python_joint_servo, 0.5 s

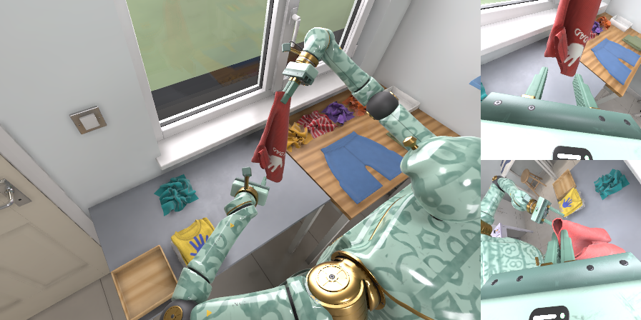R joints 94 14 -49 50 -114 125 111, 555 -42 511, -22 74 -64, 89 -12 -45, 3. L joints 60 65 -72 131 57 -34 33, 450 120 311, 54 -70 -47, -79 -61 -1, 46. Torso joints 385. Base. Camera 89 470 1049, 49 -37 -79, -55 -83 5
right.servo_j([1.633, 0.238, -0.850, 0.874, -1.991, 2.184, 1.941])
right.gripper.move(0.003)
left.servo_j([1.049, 1.129, -1.249, 2.287, 0.997, -0.596, 0.584])
left.gripper.move(0.046)
torso.move(0.385)
base.move(0.000, 0.000, 0.000)

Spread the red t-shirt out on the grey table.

right.servo_j([1.633, 0.239, -0.849, 0.876, -1.991, 2.182, 1.942])
right.gripper.move(0.000)
